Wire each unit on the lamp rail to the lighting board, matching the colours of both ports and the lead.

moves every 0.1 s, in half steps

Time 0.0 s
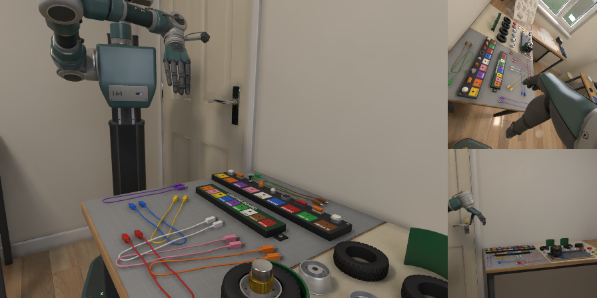C512 R466501468500600500529500404096t515488623i521606624m504606625r487607622l472604602e395447439

R500500503
B502500504
B508500516
B516500532
B524501547
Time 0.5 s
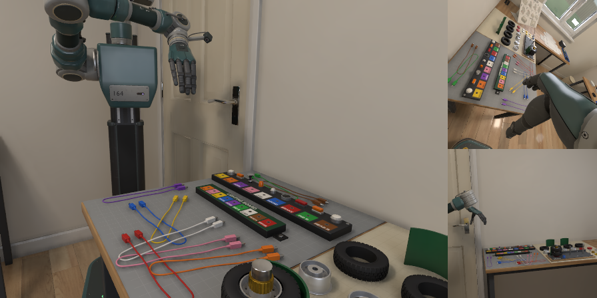C512 R471501469500600500535500406096t515488623i521606624m504606625r487607622l472604602e400447436

B530502558
B534502566
B536502571
B536502571
B534503567
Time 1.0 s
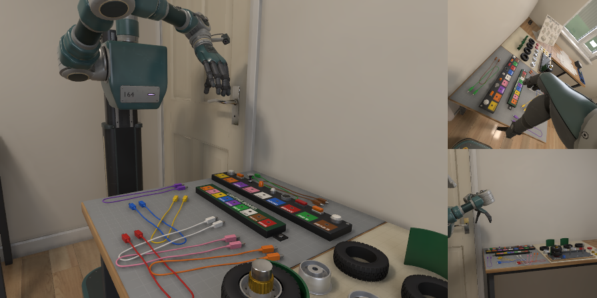C512 R493501471499600500557501418096t515488623i521606624m504606625r487607622l472604602e432447423

B531502560
B525502550
B518501537
B510500521
hold
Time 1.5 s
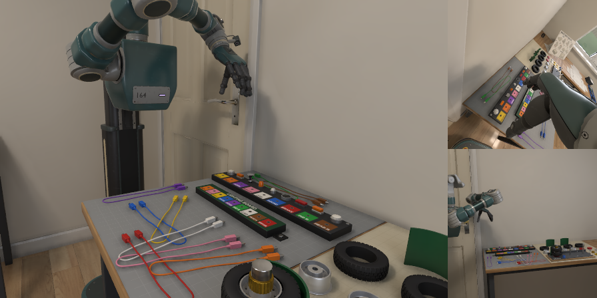C512 R505501476499600500569501427096t515488623i521606624m504606625r487607622l472604602e455447419

hold
hold
hold
hold
hold
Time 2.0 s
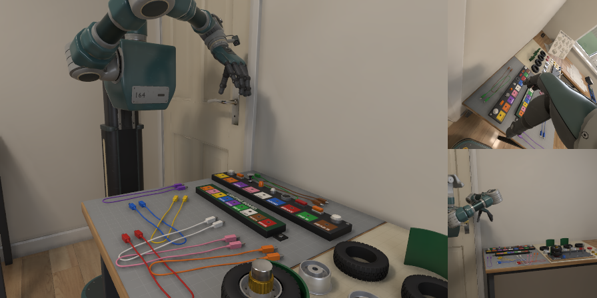C512 R505501476499600500568501427096t515488623i521606624m504606625r487607622l472604602e454447419

hold
hold
hold
Ri498500500m500487500r500495501
Ri496500500m500461491r500472499l501485506
Ri495500500m501444468r501441477l505454502
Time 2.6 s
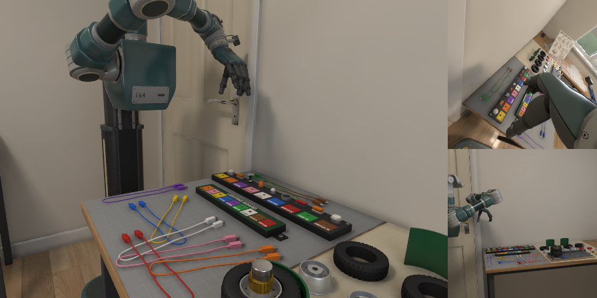C512 R505501476499600500568501427087t515488623i518605624m504576620r487585622l473593607e454447419

Rm502456454r502443452l507438477
Ri498500500m502480462r504470449l505456453
Rl502485461
Rl501500480
Rm500500498
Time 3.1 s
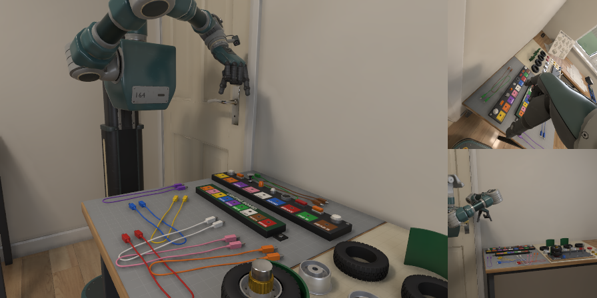C512 R505501476499600500568501427072t515488623i515605624m506544575r490541567l478539562e454447419

Rt500504501i500496501r500500499l501500497
Rt500510502i500490502
Rt500512501i500488501
Rt500513500i500487500
Rt500510500i500489500
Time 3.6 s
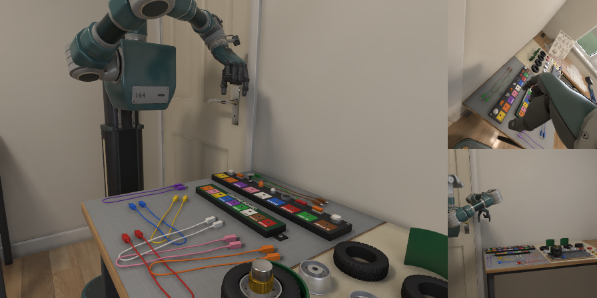C512 R505501476499600500568501427048t515503625i515589625m506544574r490540566l479539560e454447419

Rt500511500i500488500
Rt500512500i500488500
Rt500511500i500488500
Rt500509500i500488500
Rt500509500i500488500
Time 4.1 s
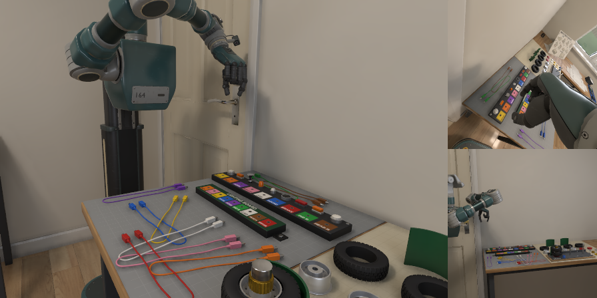C512 R505501476499600500568501427023t515519625i515570626m506544574r490540566l479539560e454447419

Rt500509500i500494500
Rt500511500i500494500
Rt500507498i501490498m500500499r500500499
Rt500501500i500498500m500499500r500499500
Rt500501499i500498499
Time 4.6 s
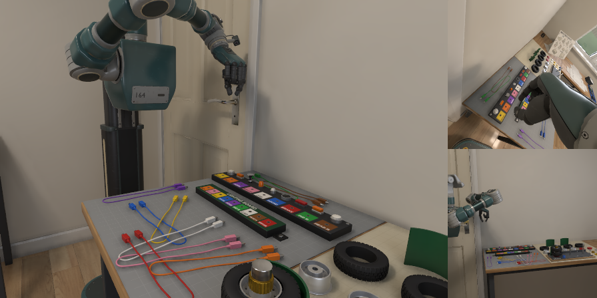C512 R505501476499600500568501427008t515529624i516560625m506543574r490540566l479539560e454447419

Rt501514496i502488496m500500498r500500498l500500498
R500500503500498500500t500502500i500502500m500501500r500501500l501500500
R501500502502494499500t500504499i500497499m500500499r500501500l500500499e490494492
R502502499504488495500t499494502i498508502m500500501r500500501l500500501e483494483
R503506498509480491500
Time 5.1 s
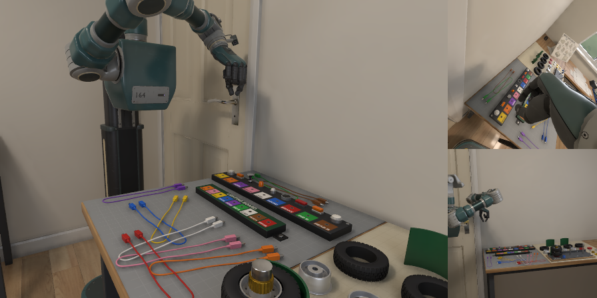C512 R505502476502600502573500432002t515534623i516559624m506544574r490540566l479539559e453446417

R507516495512472489500
R511532495515468490500
R513544494515468490500
R515554494515470490500
R518560495516470491500
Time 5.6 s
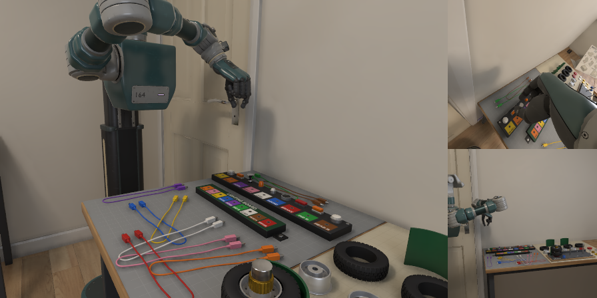C512 R509512475508598517589501455006t515531624i515561625m506544574r490540566l479539559e446459404

R520562493517468493500e466574455
R520562493515468494500e465570461
R520564491515468494500e464570466
R521564492517470496500e465568471
R521562492519470496500e471564479
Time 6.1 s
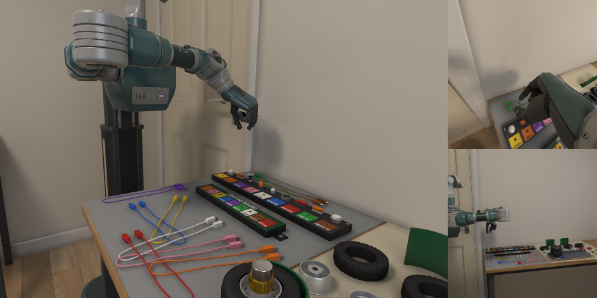C512 R514530473504594535599501484006t515531624i515561625m506544574r490540566l479539560e438478395

R523562494518470497500
R523562494518468497500
R523564494517468500500
R521562492517468500500
R523562494517470500500
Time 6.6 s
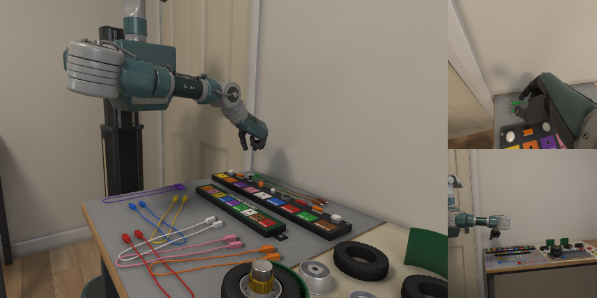C512 R520546471492587550599501513006t515531624i515561625m506544574r490540566l479539560e434492393

R521564495516470501500
R518560497517468503500
R513554501517468503500
R508544501515470504500
R506528501512476504500
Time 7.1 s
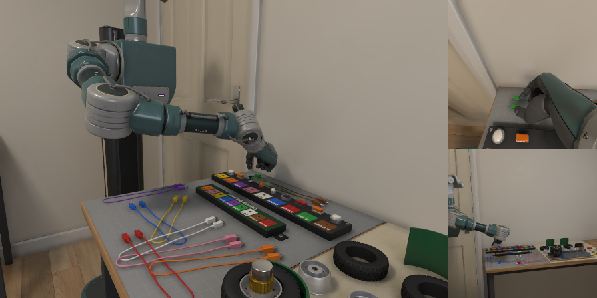C512 R524560470475578558592501539006t515531624i515561625m506544574r490540566l479539560e438511401

R504516502508484501500
R500506503503492500500
hold
hold
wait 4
R500500503
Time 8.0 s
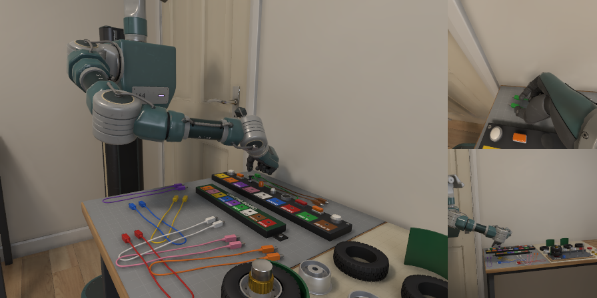C512 R524561470471576558590500544006t515531624i515561625m506544574r490540566l479539560e440515403

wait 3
R500504503499498498500
R495510506
R492514510
R492516513e500502503
R495518513
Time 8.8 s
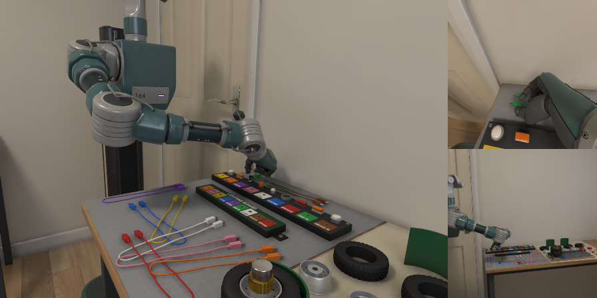C512 R522564472471577558589500545006t515531624i515561625m506544574r490540566l479539560e439516404

R497518510499500498500
R497518507
R500514503
R500510503
hold
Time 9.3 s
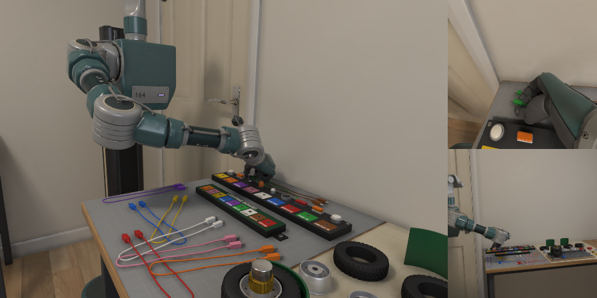C512 R522568473472577557589499545006t515531624i515561625m506544574r490540566l479539560e439518405

hold
Rt499504500i500497500
hold
Rt499505500i500496500
Rt499505500i500496500
Rt499505500i500496500
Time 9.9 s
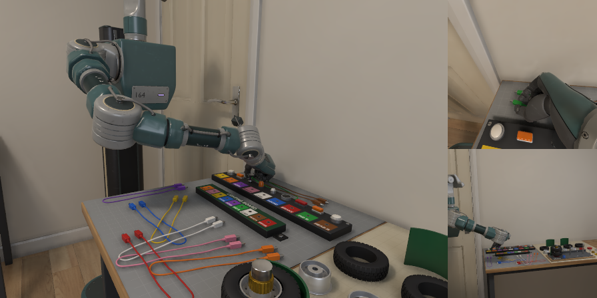C512 R522568473472577557589499545001t516535625i516558625m506544574r490540566l479539560e439518405

Rt499502500i500499500
Rt499506498i501495498m500500499r500500499l500500499
Rt500509497i502492497m500500497r500500497l500500497
Rl501500497
Rt499510497i501492498m500500497r500500497
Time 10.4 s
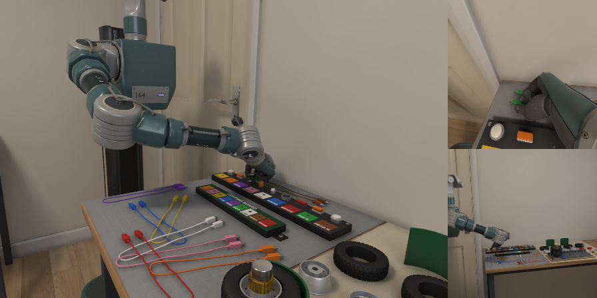C512 R522568473472577557589499545000t516536625i517557625m506544571r490540563l479539557e439518405

Rm500500497r500500497l501501498
Rm500500497l500500498
Rm500500497r500500497l500500498
R500490503t500513495i502488495m500500497l500500498
R500468503t500515495i502486495m500500497r500501497l500501498
R500446500493498497500t501513496i502488496m500500497l500501498
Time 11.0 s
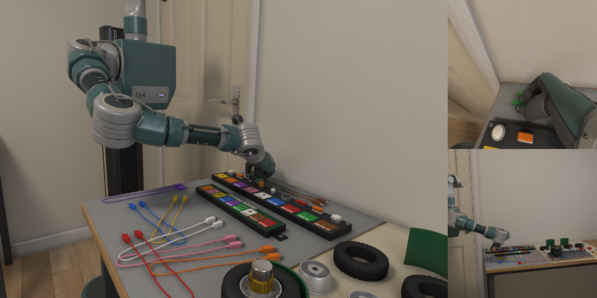C512 R522565473472577557589499545000t515537624i516556625m507544566r491540559l479540553e439516404

R497434495485494493500t501508498i501493498m500500497
R495430489480490489500t501506498i501494498m500501499r499501499l500501499e504434475
R492434481475486486500t501507498i501493497r499502500
R489444471471486484500t501509497i501491497r499502499
R486458463470486482500t502511497i502490497m500500499
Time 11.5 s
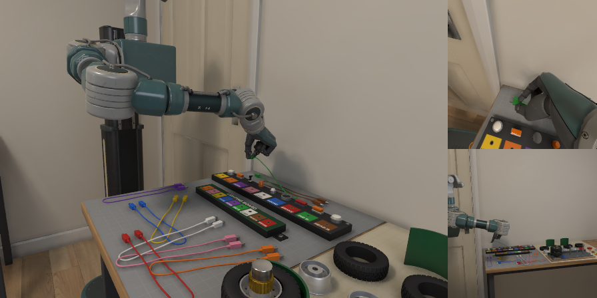C512 R520549467476589539585499553000t515536624i516557625m507545564r490542557l478541552e439500398

R485472457470486482500t502512496i502489496
R484486453472486481500t502510497i502490496
R483496451472486481500t501508498i501491497
R483500451473486480500t501506498i501494498
R484498450473486480500m500500501e463478479
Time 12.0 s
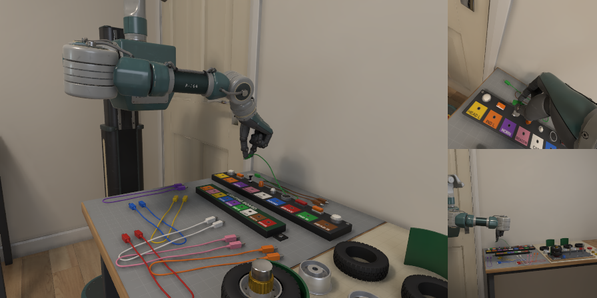C512 R517545453491599512577499564000t516536625i516557626m507545563r490543557l478541551e432492392

R483500451473486480500r500500501l500500501e462480480
R483500451474486477500m500500502e457488481
R482500449474486477500e452490480
R482502449476486476500e454494483
R482502449477486477500
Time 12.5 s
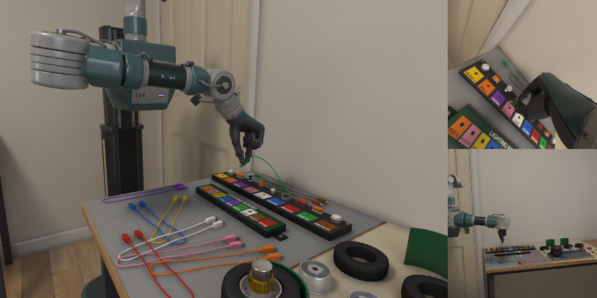C512 R513545438513598488568500573000t516536624i516557626m507545565r490543558l478541552e420488387

R482500449477486474500
R482500449477486474500
R482506449479486473500
R482510449479486473500
R481516452479488473500
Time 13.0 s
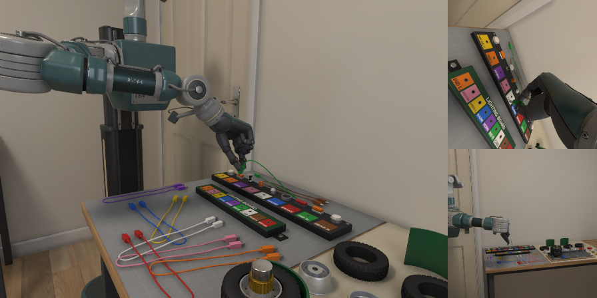C512 R509546423539588472558500582000t516536624i516557626m507545565r490543558l478541552e404490383

R485524457480488472500
R486530466482486471500
R489532474482486471500
R492526486484488474500
R494518495488490479500
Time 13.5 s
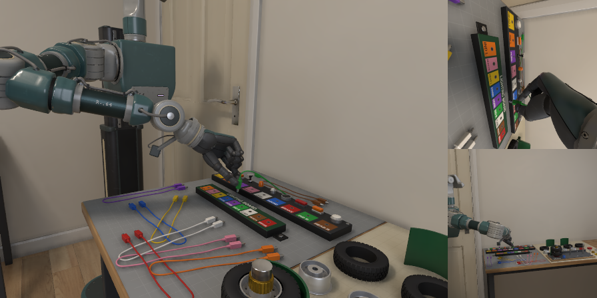C512 R506552413563569465548500588000t516536624i516557626m507545565r490543558l478541552e391497384

R497510500491494487500e487504502
hold
hold
hold
hold
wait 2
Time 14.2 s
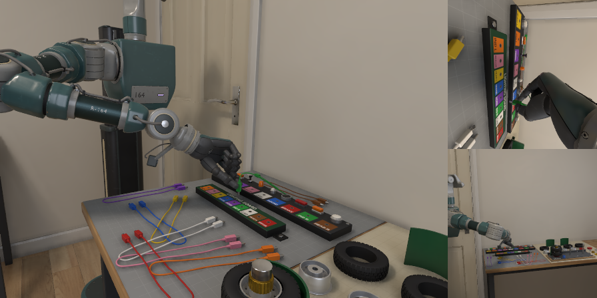C512 R506553413568564465546501589000t516536624i516557626m507545565r490543558l478541552e389498384

R501498504
hold
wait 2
R503504493503500498500t502508498i501492497l501500500
R506510481508500497500i501491497m500500499r500500499
R507514475508498497500l500500499e513468494
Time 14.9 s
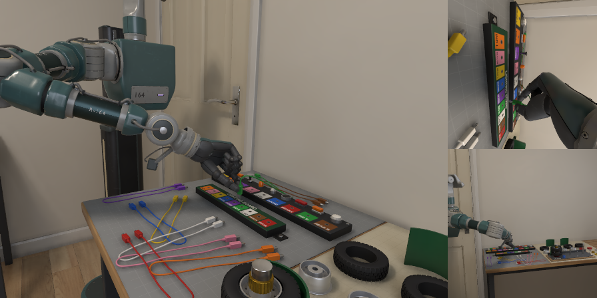C512 R507555410569565467545497589000t517536625i516557625m507545565r490543557l478541552e390496384

R507514478506500498500t501509497m500500498l500500499e512480496
R505514489503502498500
R500514500
R499514506
R501508504
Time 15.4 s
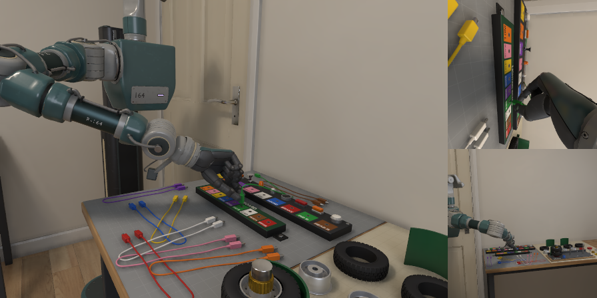C512 R508559407570564468546494589000t517536624i516557625m507545563r490543557l478541551e392495383

R502506506
R499504506
R499504506r500501499
R501504504t502510497i502490496
R501504504t502512496i502488495
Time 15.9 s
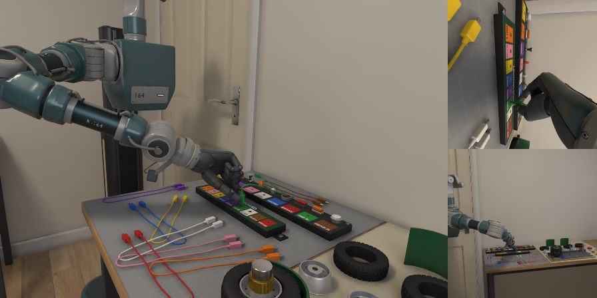C512 R508560407570564468546494589000t516536624i516557625m507545563r490543556l478541551e392496384

Rt502514496i502486495
Rt502516494i502485494
Rt503517494i503483493
R501502504502500503500t503518493i503482492
R502502503508500514500
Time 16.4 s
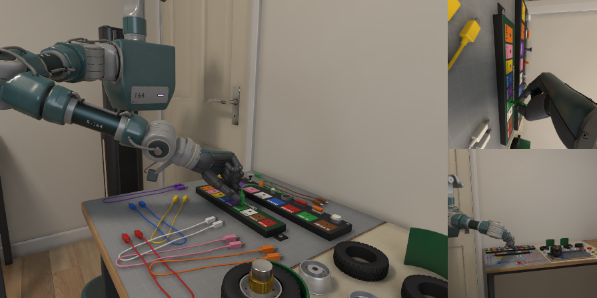C512 R508560407569566469546494589000t516537624i516556625m507545563r490543556l478541551e392496384

R504500502513500525500
R504498502517500532500
R503498500520500532500
R504498502520500532500
R504498502521500534500
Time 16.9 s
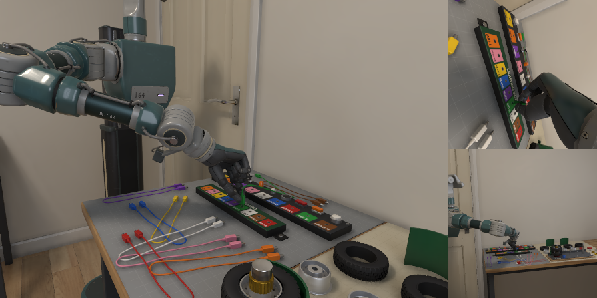C512 R508560407548586481548493588000t516537624i516556625m507545563r490543556l478541551e398495384

R504498502521500534500e543488502
R503498500519500533500
R503498500519498533500
R504498502520498532500
R504498502520500532500
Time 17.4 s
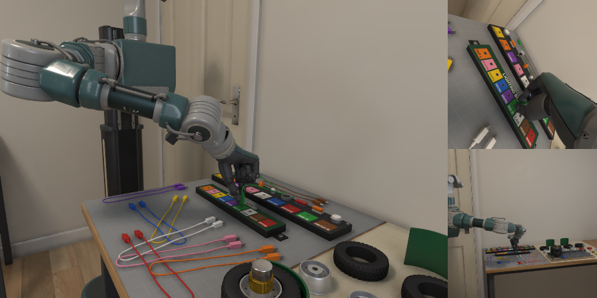C512 R509560407520598499549491587000t515537624i516556625m507545563r490543556l478541551e410493385

R503498500517500532500
R503498500511500519500
hold
Rt500512496i502490496
Rt500513495i502488495
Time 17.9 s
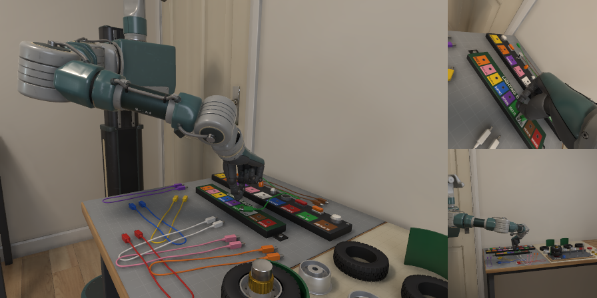C512 R508560407508599506550491586000t516542623i517552623m507545563r490543556l478541551e417493386

Rt498500501i499502502m499499511r500497510l501498508
hold
Rt499501501i500499501
Rt500501500
Rt501509497i502490497m500500499r500500499l500500499
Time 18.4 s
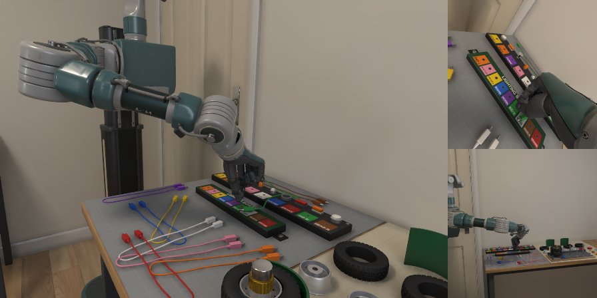C512 R509559407509599505550491586000t515541624i516553626m506544574r490540566l479539559e417493386

Rt502517494i503483493m500500497r500500497l500500497
Rt502517494i503483493l501500497
Rt501508497i501493497m501500497r500500497l501501497
Rt501503499i501497499m501500497r500500497
Rt501502499i501498499
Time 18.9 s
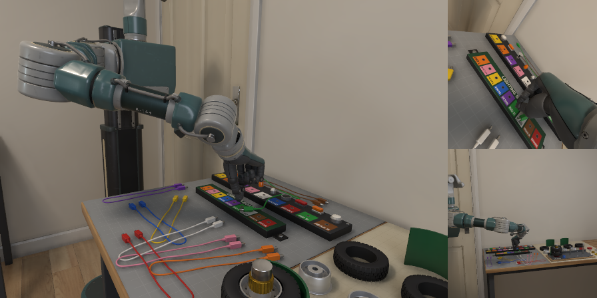C512 R509559407509599505550491586000t515542624i517553626m507544569r490540561l479540555e417493386

R498498504t500498499i500501500m500500501r500500501l501499501
R498494504t500492500i499507500m499500504r500500503l500500502
R500488503t500490500i499510500m499500505r500501504l500500503
R501486502i499508500m500500504r500500502l500500503
R503488500r500500502
